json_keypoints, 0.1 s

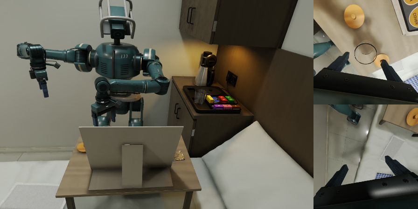R 361 -328 1057, 0 0 -100, 79 61 0, 110. L 483 24 956, -1 2 -100, 80 -61 -2, 94. Base. Camera 1298 257 1494, -89 2 -45, -1 100 7
{"right": {"points": [361.2, -327.9, 1176.5, 309.7, -367.6, 1056.5, 412.7, -288.2, 1056.5]}, "left": {"points": [483.8, 21.4, 1076.2, 528.3, -11.0, 955.2, 437.5, 58.2, 957.2]}, "base": [0.0, 0.0, 0.000]}

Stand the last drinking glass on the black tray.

{"right": {"points": [361.3, -328.1, 1176.6, 309.6, -367.5, 1056.5, 412.7, -288.3, 1056.6]}, "left": {"points": [484.0, 22.5, 1070.2, 528.5, -10.0, 949.2, 437.7, 59.1, 951.1]}}
